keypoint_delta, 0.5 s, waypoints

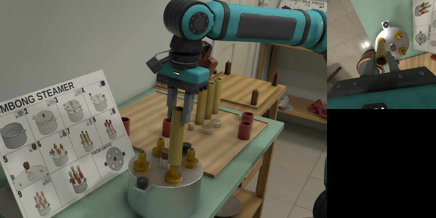R 66 416 957, 0 100 0, -79 0 61, 31. Camera 1514, 3 39 92, 100 -7 0

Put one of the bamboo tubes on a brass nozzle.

R500533501493500506508500494
